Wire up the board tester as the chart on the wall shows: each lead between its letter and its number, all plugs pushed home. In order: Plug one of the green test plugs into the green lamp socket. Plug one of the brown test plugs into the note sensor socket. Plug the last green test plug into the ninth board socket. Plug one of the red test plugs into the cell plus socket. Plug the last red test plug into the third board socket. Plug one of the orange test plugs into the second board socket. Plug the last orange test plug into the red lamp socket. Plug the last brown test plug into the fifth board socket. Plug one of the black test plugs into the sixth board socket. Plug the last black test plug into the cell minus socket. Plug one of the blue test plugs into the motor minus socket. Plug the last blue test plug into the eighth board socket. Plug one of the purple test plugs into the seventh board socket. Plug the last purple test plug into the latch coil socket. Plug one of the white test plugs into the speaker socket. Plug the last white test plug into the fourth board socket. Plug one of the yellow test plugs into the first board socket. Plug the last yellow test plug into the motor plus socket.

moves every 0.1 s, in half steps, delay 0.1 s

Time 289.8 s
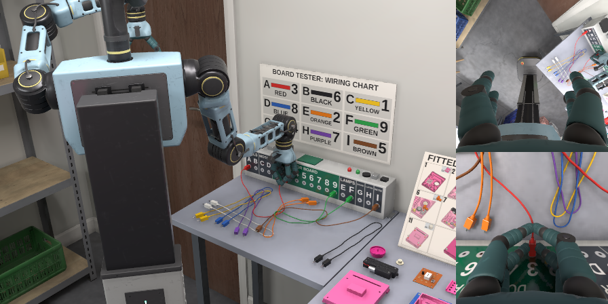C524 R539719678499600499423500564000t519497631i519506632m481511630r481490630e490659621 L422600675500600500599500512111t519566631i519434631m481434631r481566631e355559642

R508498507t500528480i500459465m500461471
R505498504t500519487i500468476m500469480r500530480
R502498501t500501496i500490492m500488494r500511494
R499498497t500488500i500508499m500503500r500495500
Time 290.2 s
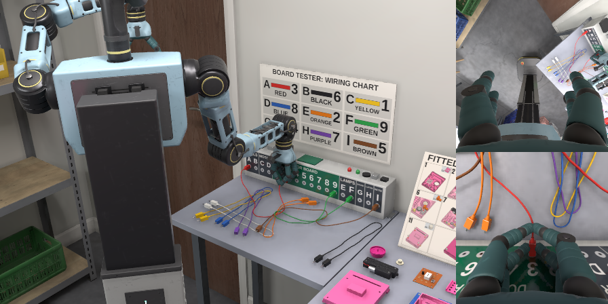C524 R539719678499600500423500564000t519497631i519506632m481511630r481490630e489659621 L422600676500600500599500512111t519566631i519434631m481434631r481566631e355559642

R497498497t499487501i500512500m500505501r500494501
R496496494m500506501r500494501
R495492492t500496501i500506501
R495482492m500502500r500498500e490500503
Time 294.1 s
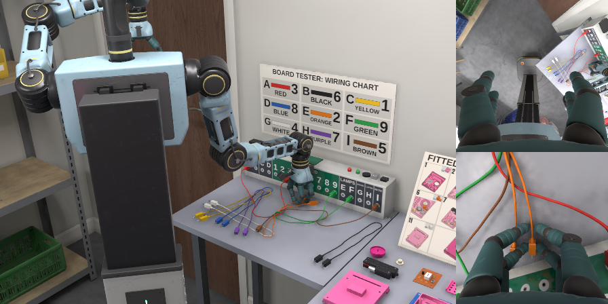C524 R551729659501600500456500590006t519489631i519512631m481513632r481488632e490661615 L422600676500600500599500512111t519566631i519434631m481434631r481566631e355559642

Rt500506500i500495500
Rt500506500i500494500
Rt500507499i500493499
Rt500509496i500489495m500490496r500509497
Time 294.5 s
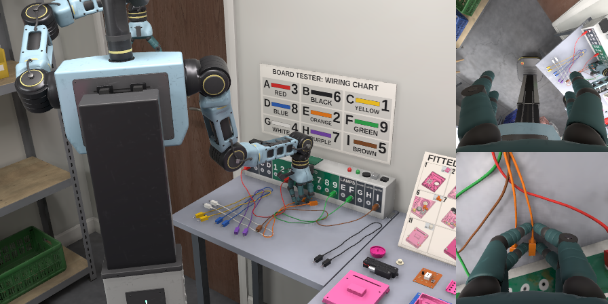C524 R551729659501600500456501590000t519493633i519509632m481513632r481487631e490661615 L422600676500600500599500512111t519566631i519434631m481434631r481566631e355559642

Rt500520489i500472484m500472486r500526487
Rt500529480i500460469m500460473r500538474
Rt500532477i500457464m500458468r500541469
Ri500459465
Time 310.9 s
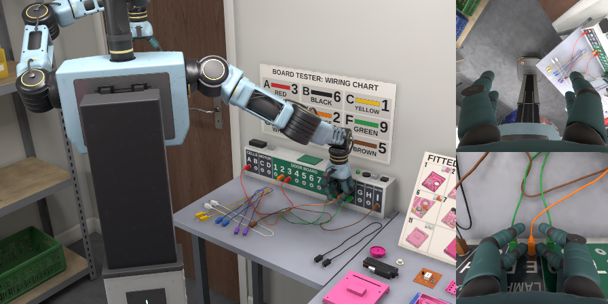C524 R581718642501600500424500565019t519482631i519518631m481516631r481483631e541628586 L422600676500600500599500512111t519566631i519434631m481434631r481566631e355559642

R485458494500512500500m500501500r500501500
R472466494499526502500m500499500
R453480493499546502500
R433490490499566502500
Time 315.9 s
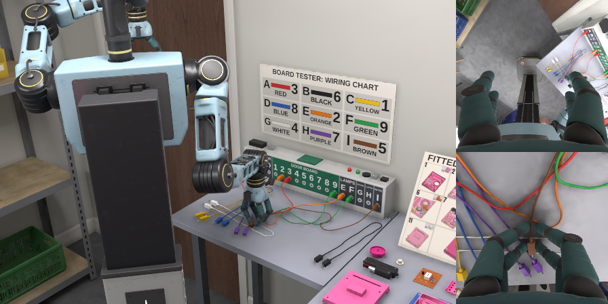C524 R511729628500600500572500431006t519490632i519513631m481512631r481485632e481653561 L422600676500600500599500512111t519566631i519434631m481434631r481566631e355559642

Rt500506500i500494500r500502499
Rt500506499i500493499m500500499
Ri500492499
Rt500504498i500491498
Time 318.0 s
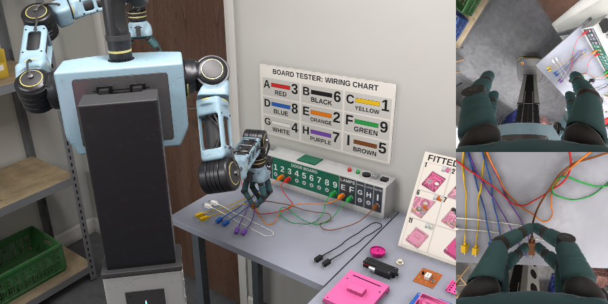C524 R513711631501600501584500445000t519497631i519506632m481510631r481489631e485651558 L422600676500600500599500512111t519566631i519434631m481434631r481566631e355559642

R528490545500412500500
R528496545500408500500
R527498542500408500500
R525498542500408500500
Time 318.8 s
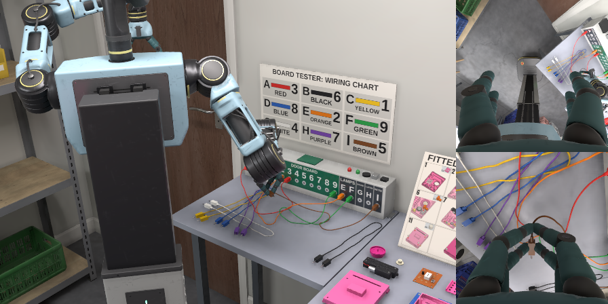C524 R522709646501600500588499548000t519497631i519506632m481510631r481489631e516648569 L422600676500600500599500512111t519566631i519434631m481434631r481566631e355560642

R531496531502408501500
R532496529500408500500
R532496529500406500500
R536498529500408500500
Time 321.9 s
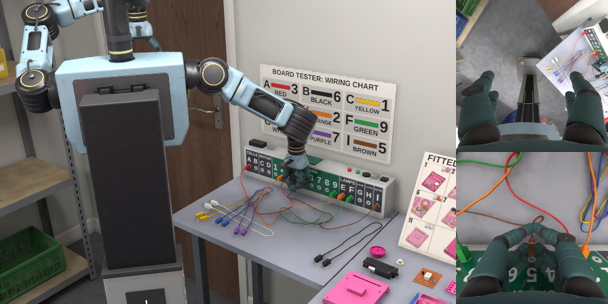C524 R549719665500600500423500564000t519497631i519506632m481510631r481489631e541631596 L422600676500600500599500512111t519566631i519434631m481434631r481566631e355559642

R509498510
R508496512
R512498513
R513498516
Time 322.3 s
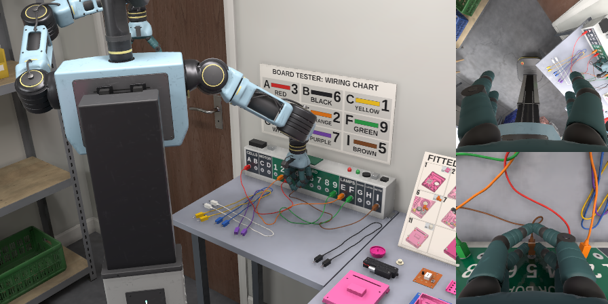C524 R550718667500600500423500564000t519497631i519506632m481510631r481489631e541632598 L422600676500600500599500512111t519566631i519434631m481434631r481566631e355559642

R515498516
R516498519
R515498516
R510498512
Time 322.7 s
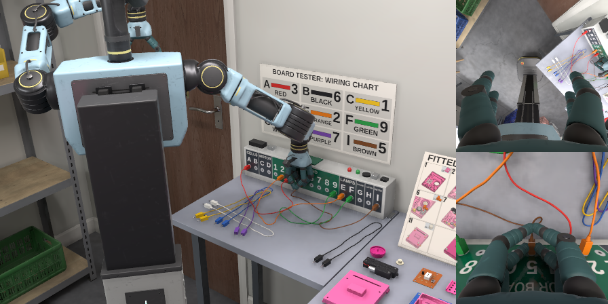C524 R551718668499600499423500564000t519497631i519506632m481510631r481489631e540633600 L422600676500600500599500512111t519566631i519434631m481434631r481566631e355560642

hold
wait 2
R507498509t500525482i500463469m500463472r500537473
R504498506t500511492i500479485m500478487r500523487
R501498503t500493499i500501497m500498498r500503498
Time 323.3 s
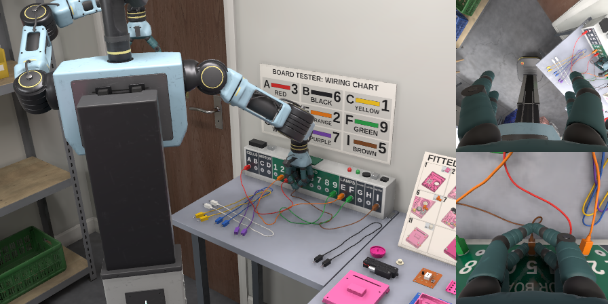C524 R551718668499600499423500564000t519497631i519506632m481510631r481489631e540633600 L422600675500600500599500512111t519566631i519434631m481434631r481566631e355560642

R498498499t500487501i500510500m500506500r500495500
R497498497t500488501m500507500r500495500
R494496493m500506500r500495500
R493490491m500503500r500498500
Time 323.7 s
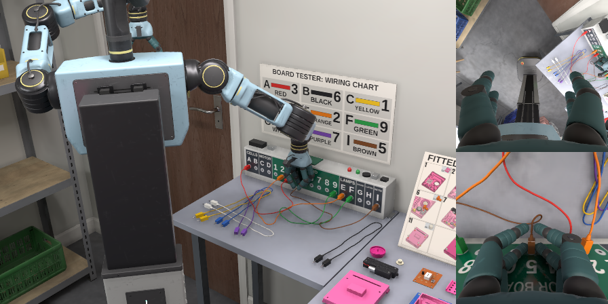C524 R551719669500600500423500564010t519486631i519513631m481514631r481485631e540632599 L423600677500600500599500512111t519566631i519434631m481434631r481566631e355560642

R493480491
R495466492501502498500m500499500r500501500
R495458490500506500500
R496462481500518500500
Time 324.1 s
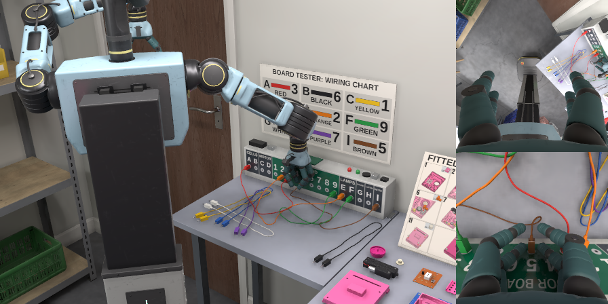C524 R550716668500600500423500564017t519483631i519516631m481517631r481483631e542630597 L422600676500600500599500512111t519566631i519434631m481434631r481566631e355559642

R494474466500532500500
R493488446500554500500
R490494430500570500500
R489498421500582500500
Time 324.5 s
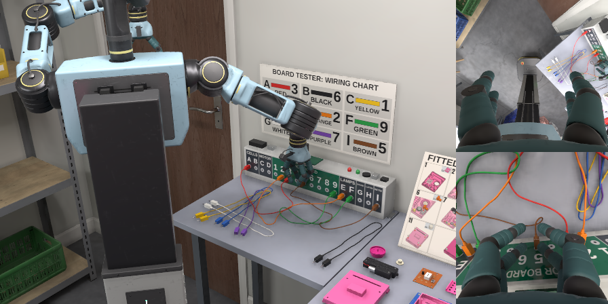C524 R550711663501600500435500576017t519483631i519516631m481516631r481484631e543628591 L422600676500600499599500512111t519566631i519434631m481434631r481566631e355559642

R491498417500588500500
R493500418500590500500
R495500417499590502500
R497500418497590501500e459512429
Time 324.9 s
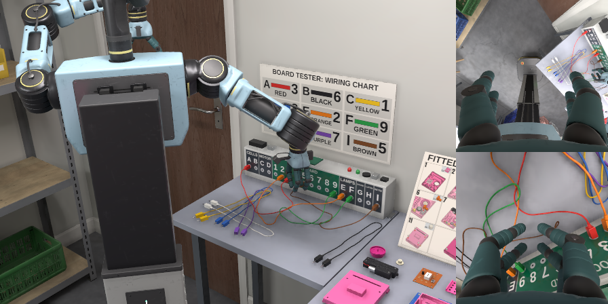C524 R549711650501600501479500598017t519483631i519516631m481516631r481484631e538630578 L422600676500600500599500512111t519566631i519434631m481434631r481566631e355560642

R498500416498590499500e453510431
R500500416498590499500e446514433
R502500415500590500500e424532435
R504500416500590500500e418534439
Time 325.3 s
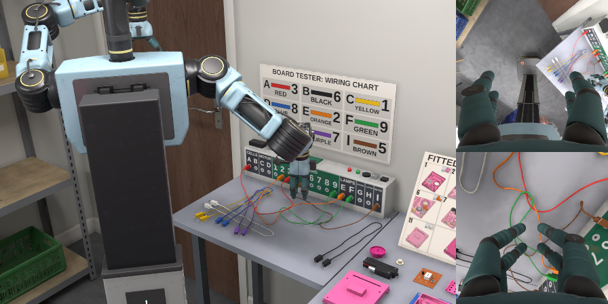C524 R548711636500600500532500595017t519483631i519516631m481516631r481484631e530632565 L422600676500600500599500512111t519566631i519434631m481434631r481566631e355559642

R505500414500588500500e418528445
R505500412498588499500e414528455
R506500410498588499500e406532465
R509500409498590499500
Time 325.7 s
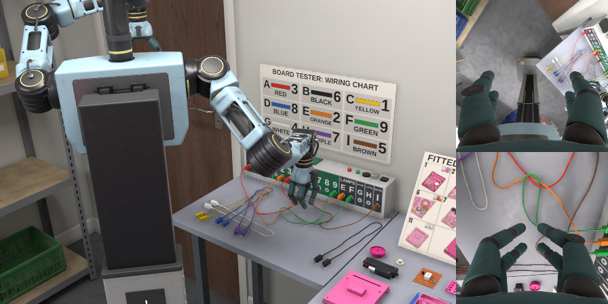C524 R550711621500600500576500565017t519483631i519516631m481516631r481484631e516637555 L422600676500600500599500512111t519566631i519434631m481434631r481566631e355559642

R509500407498590499500
R510500405498590499500
R511500404498588499500
R510500401500588500500
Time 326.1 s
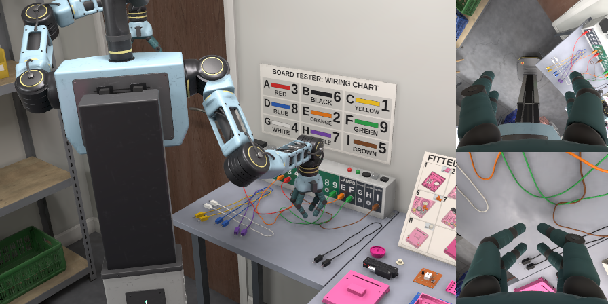C524 R551711606499600500599501517017t519483631i519516631m481516631r481484631e502641550 L422600676500600500599500512111t519566631i519434631m481434631r481566631e355559642

R510500399500588500500
R511500397498590499500
R509500398498586499500
R507502408498578499500
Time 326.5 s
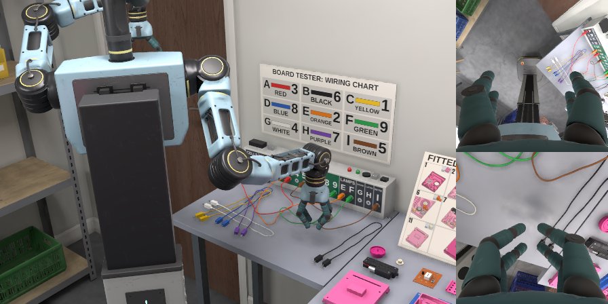C524 R554711589499600500593501464017t519483631i519516631m481516631r481484631e491641547 L422600676500600500599500512111t519566631i519434631m481434631r481566631e355559642

R504506422499564497500
R503508446498546499500
R500508466498526499500
R499504485500512500500
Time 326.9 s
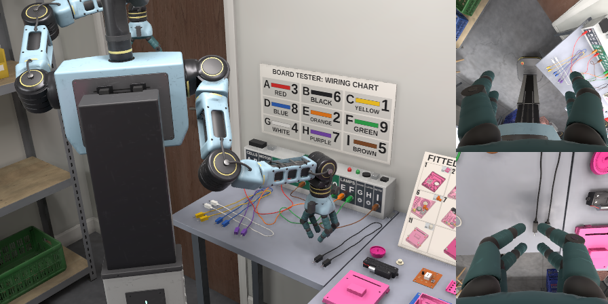C524 R555712575499600500571501430017t519483631i519516631m481516631r481484631e485642547 L422600676500600500599500512111t519566631i519434631m481434631r481566631e355559642

hold
hold
hold
R502506501
R505516504
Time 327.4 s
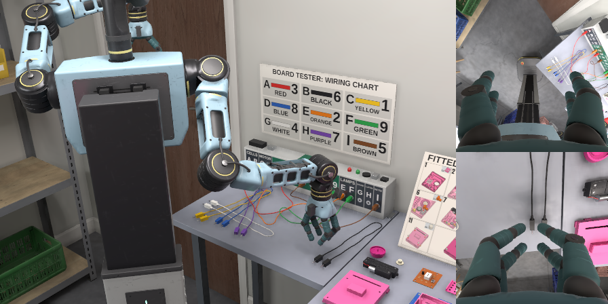C524 R555712573499600500567501426017t519483631i519516631m481516631r481484631e485642548 L422600676500600500599500512111t519566631i519434631m481434631r481566631e355559642

R511534511499500497500
R514550514499502497500
R513562511
R509562510
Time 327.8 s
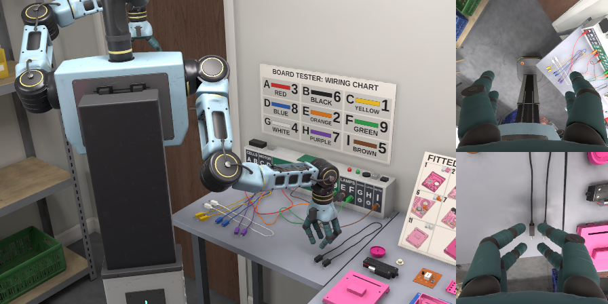C524 R557717575500600500567500426017t519483631i519516631m481516631r481484631e487644550 L422600676500600500599500512111t519566631i519434631m481434631r481566631e355559642

R505552504
R501540503
R499524497
R499514497
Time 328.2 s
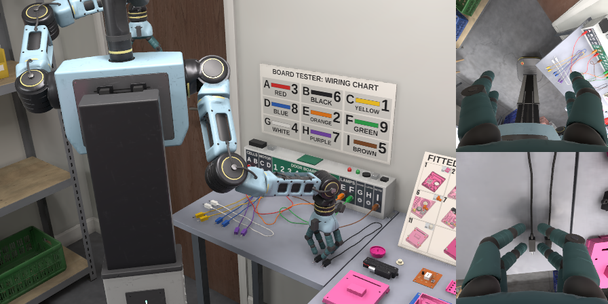C524 R558727576500600500567500425017t519483631i519516631m481516631r481484631e490647553 L422600676500600500599500512111t519566631i519434631m481434631r481566631e355559642

hold
R498502499
hold
hold
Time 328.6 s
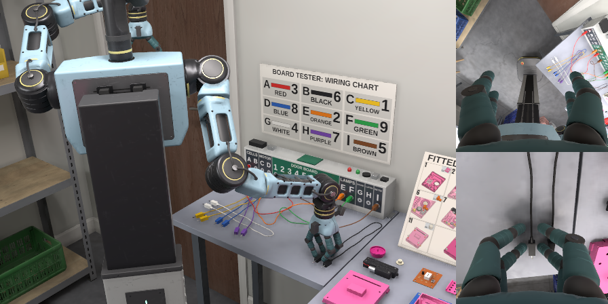C524 R558729576500600500567499425017t519483631i519516631m481516631r481484631e490648554 L422600676500600500599500512111t519566631i519434631m481434631r481566631e355559642

Rt500504500i500495500m500496500r500505500
hold
Rt500504500i500495500m500496500r500505500
R499498497t500505500i500495500m500496500r500505500
Ri500495500m500501500r500500499
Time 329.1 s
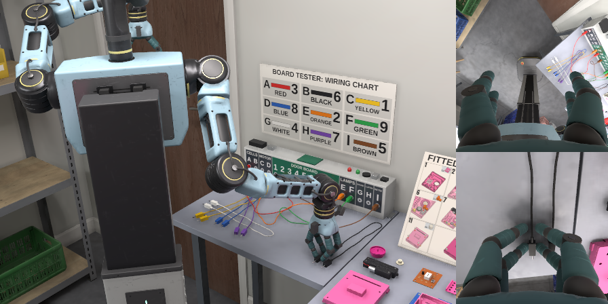C524 R558729576500600500567499425009t519487631i519512631m481514631r481487631e490648554 L422600676500600500599500512111t519566631i519434631m481434631r481566631e355559642

Rt500505500i500495500m500501500r500499500
Rt500505500i500495500
Rt500505500i500494500
Rt500505500i500494500
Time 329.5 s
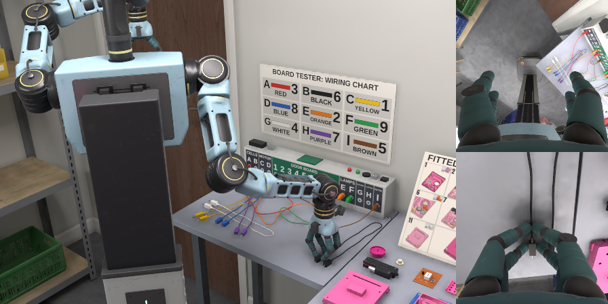C524 R558729576500600500567499425000t519492631i519507632m481514631r481487631e490648554 L422600676500600500599500512111t519566631i519434631m481434631r481566631e355559642

Rt500506500i500493499
Rt500504498i500495498m500498499r500502499
Rt500515492i500478488m500481492r500519491
Rt500525484i500464474m500466480r500534479
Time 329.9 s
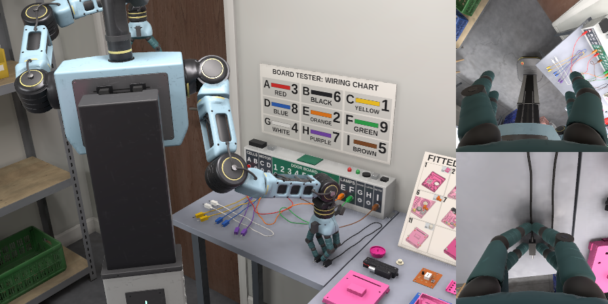C524 R558729576501600500567499425000t519493633i519507633m481514631r481487631e490648554 L422600676500600500599500512111t519566631i519434631m481434631r481566631e355559642

Rt500531478i500456462m500459470r500541469
Rr500540470
hold
Rt500528480
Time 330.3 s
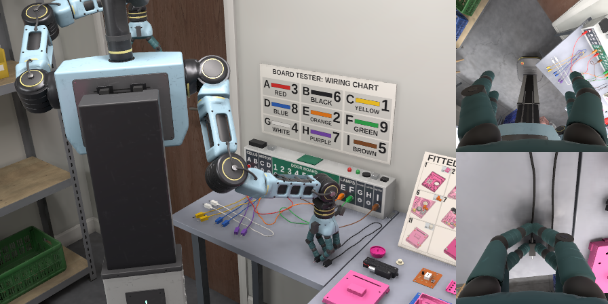C524 R558729576500600500567499425000t519496631i519505632m481511630r481490630e490648554 L422600676500600500599500512111t519566631i519434631m481434631r481566631e355559642

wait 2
R498494499
R498482499
R498458499
R497432501500498500500
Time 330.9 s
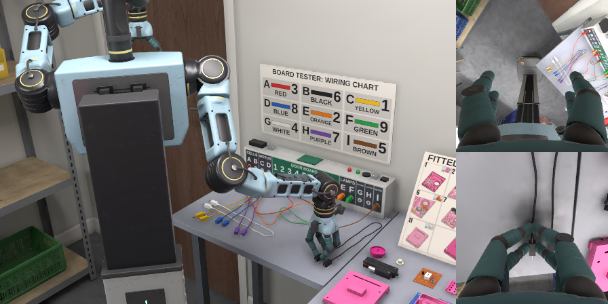C524 R558727576500600500567499425000t519496630i519505632m481511630r481490630e490648554 L422600676500600500599500512111t519566631i519434631m481434631r481566631e355559642

R496414509500488500500
R496408522500476500500
R494426545500456500500
R493450564499438502500
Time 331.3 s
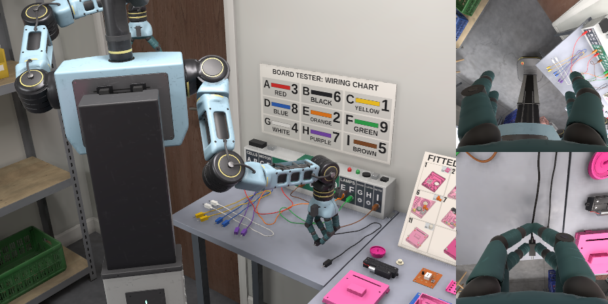C524 R558713579501600499573499431000t519496630i519505632m481511630r481490630e488644550 L422600676500600500599500512111t519566631i519434631m481434631r481566631e355559642

R489476579501424503500e542484490
R489490586501416503500
R487496585502414501500
R487496585502412501500
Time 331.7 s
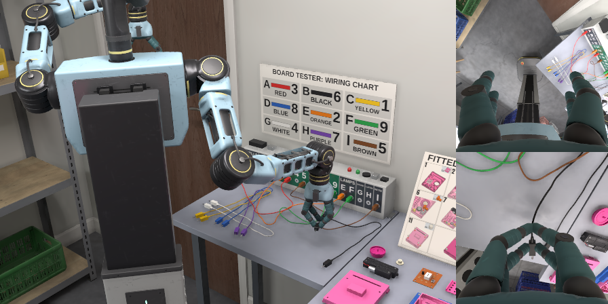C524 R557709592501600499595499469000t519496630i519505632m481511630r481490630e494642548 L422600676500600500599500512111t519566631i519434631m481434631r481566631e355560642

R484498582502412501500
R484498582500412500500
R485498580500412500500
R485498578502412501500
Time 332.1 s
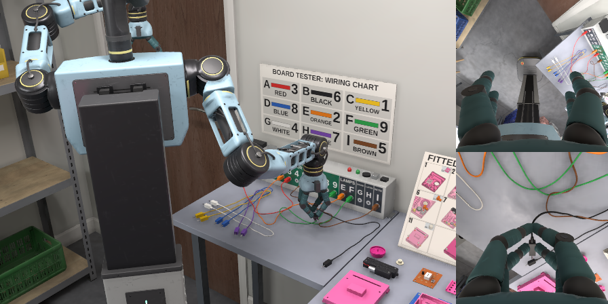C524 R554709607501600499598499521000t519496630i519505632m481511630r481490630e503640550 L422600676500600500599500512111t519566631i519434631m481434631r481566631e355560642

R487498574502414501500
R489498573502414501500
R490498571502414501500
R490498571501412503500
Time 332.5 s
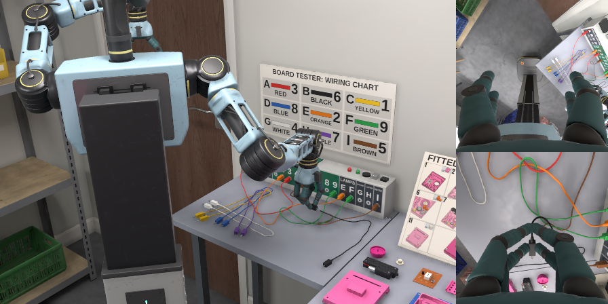C524 R552709620501600500574500567000t519496630i519505632m481511630r481490630e513639554 L422600676500600500599500512111t519566631i519434631m481434631r481566631e355560642

R491498569500412500500
R493498568500412500500
R496498567500412500500
R499498566502412501500
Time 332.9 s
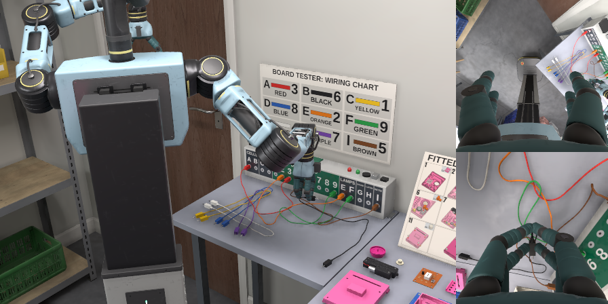C524 R551709632500600500530500595000t519496630i519505632m481511630r481490630e524636561 L422600676500600500599500512111t519566631i519434631m481434631r481566631e355560642

R500496566502412501500
R501496565502414501500
R503496565500414500500
R505498566500414500500
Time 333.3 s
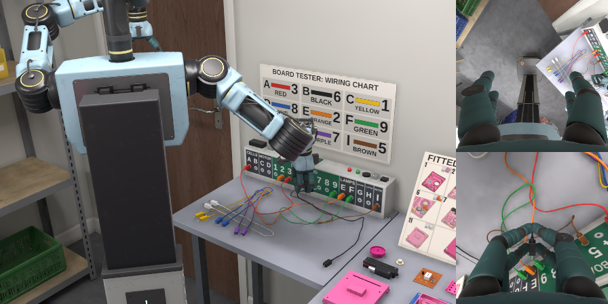C524 R551709644500600500478500598000t519496630i519505632m481511630r481490630e533633571 L422600676500600500599500512111t519566631i519434631m481434631r481566631e355559642

R506498564500416500500
R508500559502422501500
R506508547502438501500
R503522531502454501500
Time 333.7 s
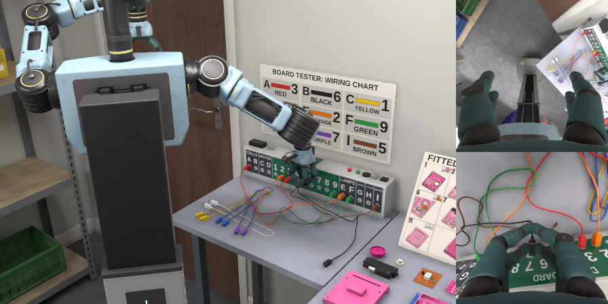C524 R553710655500600499435500576000t519496630i519505632m481511630r481490630e540630582 L422600676500600500599500512111t519566631i519434631m481434631r481566631e355559642

R502536518502474501500
R501544509
R500538504501496498500
R499526502
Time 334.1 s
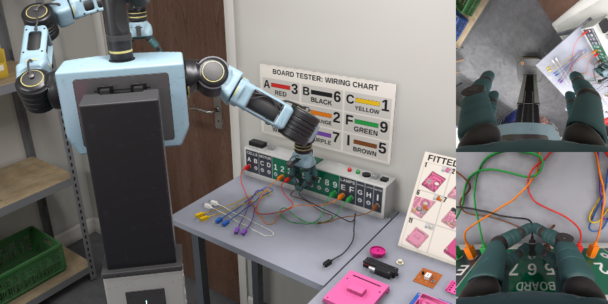C524 R553716659499600500424499565000t519496630i519505632m481511630r481490630e541630589 L422600676500600500599500512111t519566631i519434631m481434631r481566631e355559642

hold
R499504497
hold
hold
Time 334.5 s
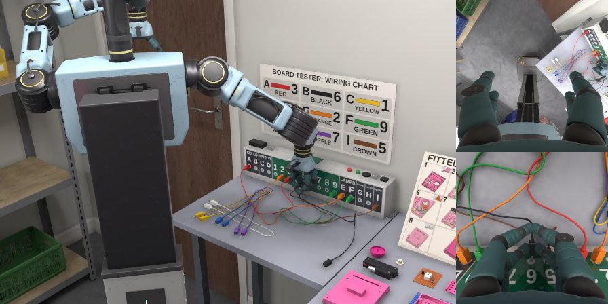C524 R553718659500600500423500564000t519496630i519505632m481511630r481490630e540632590 L422600676500600500599500512111t519566631i519434631m481434631r481566631e355559642

hold
R504498501
R507498503
R511496506
R510496508
